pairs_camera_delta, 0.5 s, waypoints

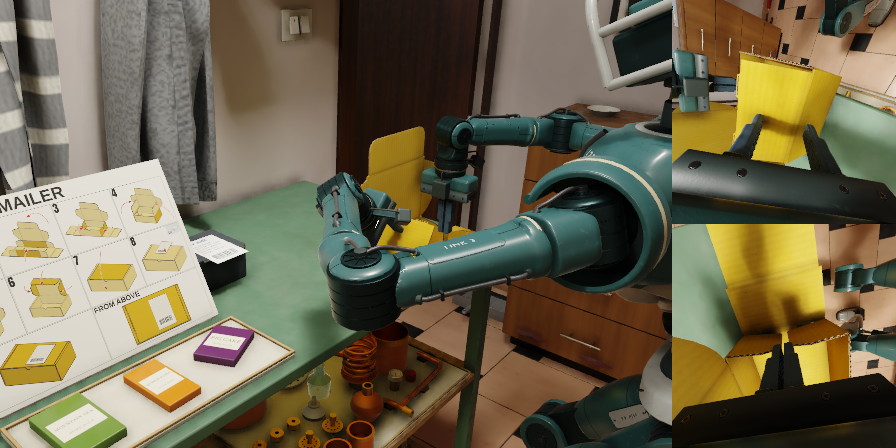R 237 6 1367, -2 92 38, 78 25 -57, 3. L 102 35 1201, 46 40 79, -44 88 -18, 54. Base. Camera 1359, 2 -92 -38

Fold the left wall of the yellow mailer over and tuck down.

R: position x=+1 y=+7 z=+4 rotation rx=-0.1 ry=+0.2 rz=-0.3 grip=+4 | L: position x=+8 y=+21 z=+21 rotation rx=-17.7 ry=-6.0 rz=+13.2 grip=-3 | base forward=+0 left=+0 turn_left=+0.0
